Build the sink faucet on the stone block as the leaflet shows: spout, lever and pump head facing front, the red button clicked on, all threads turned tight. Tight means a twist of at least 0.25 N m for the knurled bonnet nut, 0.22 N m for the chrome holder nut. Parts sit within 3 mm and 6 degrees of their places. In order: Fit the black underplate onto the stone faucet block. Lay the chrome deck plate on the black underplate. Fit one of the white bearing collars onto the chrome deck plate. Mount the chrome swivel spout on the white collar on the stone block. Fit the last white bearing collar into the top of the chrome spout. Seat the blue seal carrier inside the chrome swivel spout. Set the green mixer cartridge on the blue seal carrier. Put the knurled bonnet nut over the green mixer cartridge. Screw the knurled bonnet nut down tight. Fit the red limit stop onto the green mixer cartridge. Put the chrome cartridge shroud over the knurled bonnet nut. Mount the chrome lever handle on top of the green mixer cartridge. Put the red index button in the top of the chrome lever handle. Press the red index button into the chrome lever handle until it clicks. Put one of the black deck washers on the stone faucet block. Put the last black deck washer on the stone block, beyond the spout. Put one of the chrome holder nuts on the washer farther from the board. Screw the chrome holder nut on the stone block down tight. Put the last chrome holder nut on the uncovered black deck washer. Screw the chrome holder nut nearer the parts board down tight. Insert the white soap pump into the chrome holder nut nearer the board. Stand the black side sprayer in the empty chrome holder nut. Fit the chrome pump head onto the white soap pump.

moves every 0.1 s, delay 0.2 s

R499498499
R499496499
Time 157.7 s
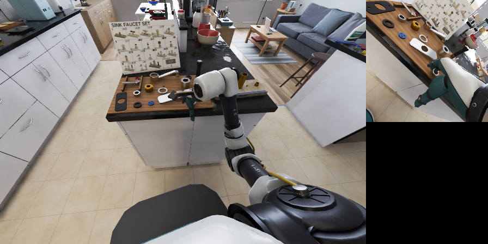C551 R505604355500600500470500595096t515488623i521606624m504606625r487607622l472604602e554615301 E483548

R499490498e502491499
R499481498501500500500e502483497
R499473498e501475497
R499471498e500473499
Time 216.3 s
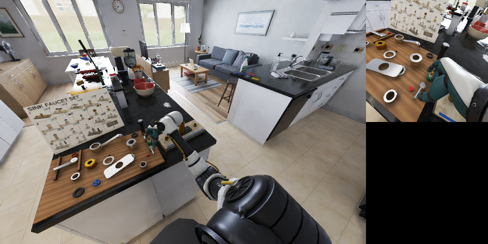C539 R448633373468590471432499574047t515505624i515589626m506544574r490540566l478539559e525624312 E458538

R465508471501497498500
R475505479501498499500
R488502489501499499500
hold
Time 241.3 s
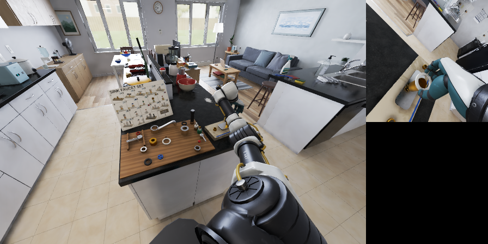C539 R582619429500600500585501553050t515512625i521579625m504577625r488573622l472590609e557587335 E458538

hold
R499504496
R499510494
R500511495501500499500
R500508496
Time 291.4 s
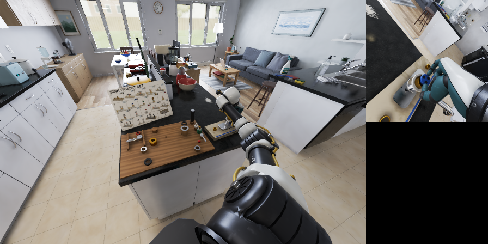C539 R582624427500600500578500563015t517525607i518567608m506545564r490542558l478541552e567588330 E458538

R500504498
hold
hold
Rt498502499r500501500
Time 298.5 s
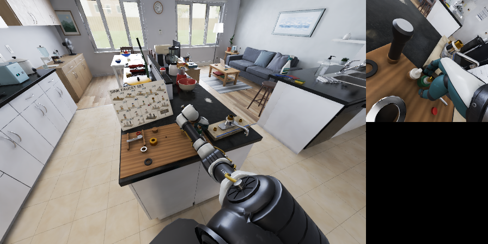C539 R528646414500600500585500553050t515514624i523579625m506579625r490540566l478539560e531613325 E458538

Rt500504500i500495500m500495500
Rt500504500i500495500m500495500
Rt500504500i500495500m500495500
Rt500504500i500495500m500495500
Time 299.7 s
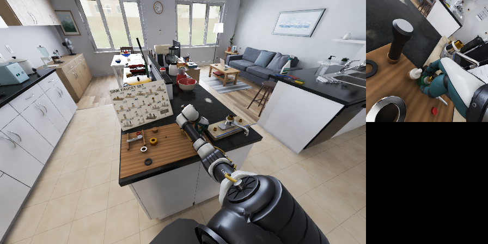C539 R528646414500600500585500553025t515526624i524566625m506566625r490540564l479539558e531613325 E458538

hold
Rr500500497l500500498
Rl500500498
Rr500501497l500500498
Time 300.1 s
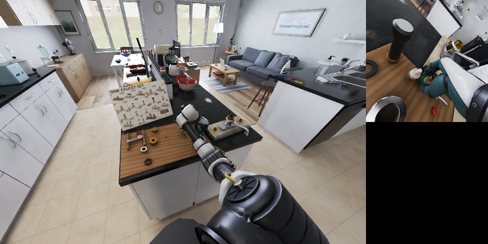C539 R528646414500600500585500553025t515526624i524565626m506566625r490540561l479540555e531613325 E458538

R500496498
R502486499500499500500r500501498l500501498
R506473500500497500500
R516460502500491500500
R526455503500485500500t503522493r500501499l500501499
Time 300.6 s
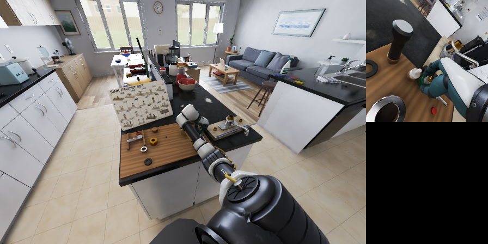C539 R528643414500600500584500554025t515526624i524565626m506566625r490541557l479540552e533612326 E458538

R533452504500482500500
R535453505500481500500
R532459512500478500500r499501499
R527469521500475501500
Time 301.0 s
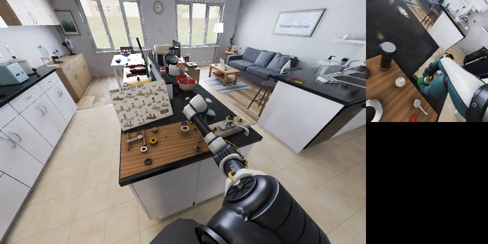C539 R537628416500600500574500567024t515526624i524565626m506566625r490542556l478541551e547606327 E458538

R518481535500472501500
R511491544500472500500
R504498541501477500500
R503500530501482500500
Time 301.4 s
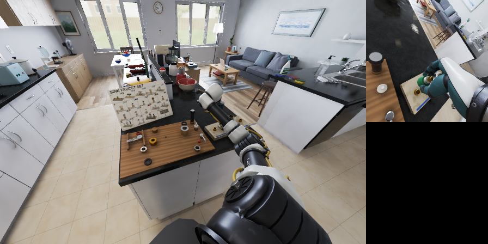C539 R548615425500600499547501588024t516526624i524565626m506566625r490542556l478542551e562593330 E458538

R509500513501484500500
R518499498501484500500
R529498489501480500500
R536498486501475500500
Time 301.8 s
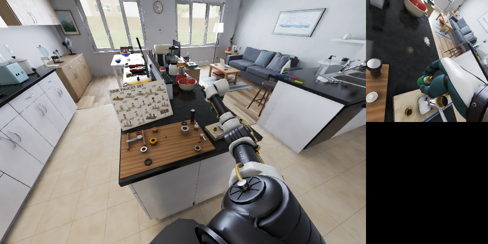C539 R551615437500600499520501598024t516526624i524565626m506566625r490542556l478542551e554589336 E458538

R539499485500472500500
R539499485500472501500
R538497486500472501500
R536496487500474500500t501521494r500501500
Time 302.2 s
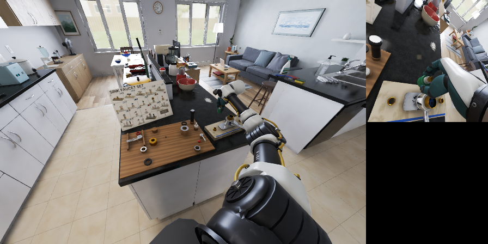C539 R564615434501600499487501599024t516526624i524565626m506566625r490542556l478542551e572579330 E458538

R527498488500479500500
R517501489500485500500
R508500492500491500500
hold
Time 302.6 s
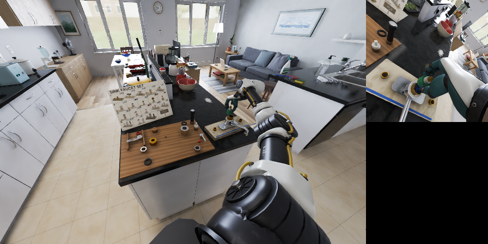C539 R579615430500600500453500588024t515526624i524565626m506566625r490543556l478542551e574571331 E458538

R498498495
hold
hold
R498504494
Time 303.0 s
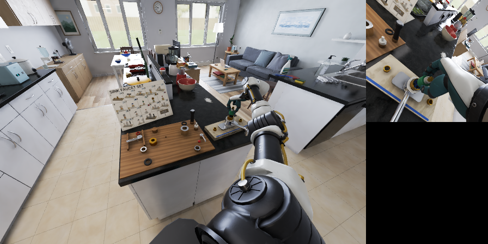C539 R581615429500600500446500584024t515526624i524565626m506566625r490543556l478542551e570571334 E458538

R497510492
R497511492
R499507494
R498503496
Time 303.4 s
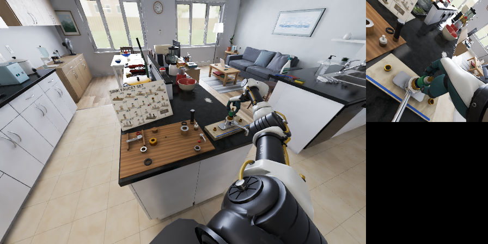C539 R581618428500600499446501584024t515526624i524565626m506566625r490543556l478542551e573572332 E458538

hold
R498502497500501500500
hold
hold
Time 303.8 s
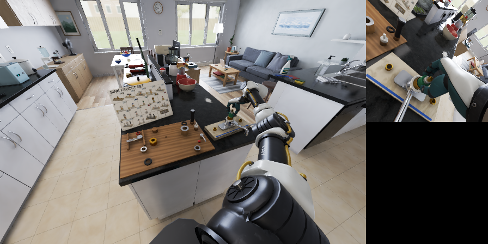C539 R581619428500600500446500584024t515526624i524565626m506565625r490543556l478542551e574572332 E458538

hold
R499501497500497500500
R500501497500494499500
R498500497500492499500
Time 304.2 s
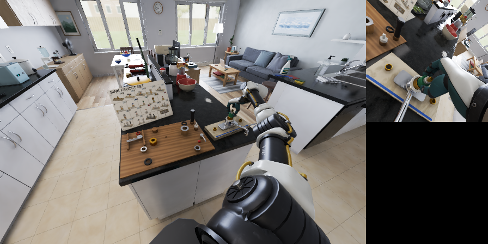C539 R581619428500600501446500584024t515525624i524565626m506565625r490543556l478542551e574572332 E458538

R498500496499492499500e469488521
R497501496499494500500e471482520
R499501496500498500500e488491508
R501500496500502499500e511508492
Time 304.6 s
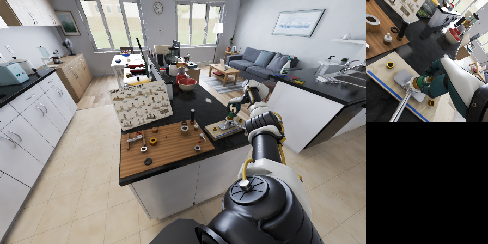C539 R582619428500600501439499579024t516525625i524565626m506565625r490543556l478542551e567570337 E458538

R500500495500505499500e525516483
R499501495499508500500
R499501496499511500500
R499500498500513500500
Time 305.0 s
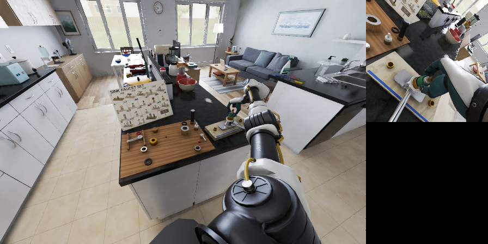C539 R582619428500600501440500580024t516525625i524565626m506565625r490543556l478542551e569571335 E458538

R498500498500514500500
R498501498500511500500
R497501497500507500500
R496501496500501500500
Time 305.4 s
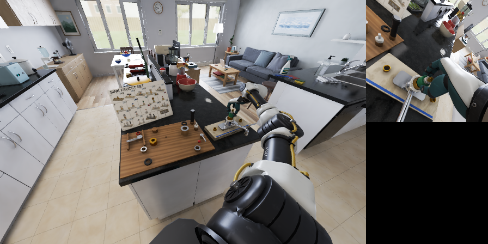C539 R581619428500600500456500590024t515525625i524565626m506565625r490543556l478542551e580568328 E458538

R497501496500496500500
R499500495500492500500
R499500495500489500500
R500500495499488500500
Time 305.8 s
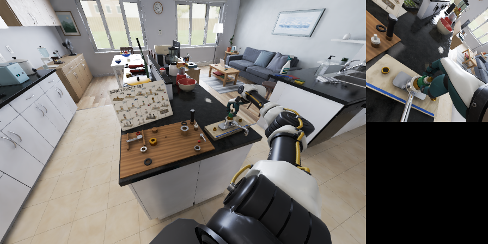C539 R581619428500600501457500590024t515525625i524565626m506565625r490543556l478542551e581567327 E458538

R500500496499489500500
R499501496499493500500t500522493i498488496m501491497
R498501496500501499500
R497501496500507499500
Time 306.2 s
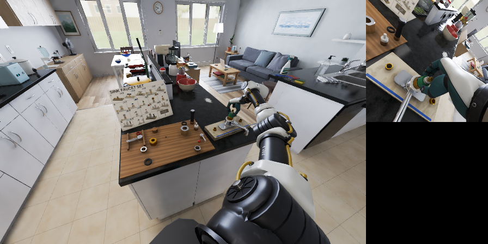C539 R582619428500600501444499583024t516525625i524565626m506565625r490543556l478542551e573572332 E458538

hold
R498501496499503500500
hold
hold
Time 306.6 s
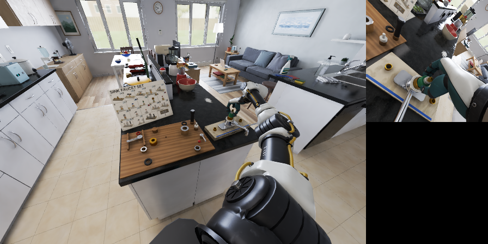C539 R581619428500600501447500585024t514525624i524564625m507566625r490543556l478542551e576571330 E458538

R498501497500500500500t503523493m499491497
hold
hold
R499500496500497500500
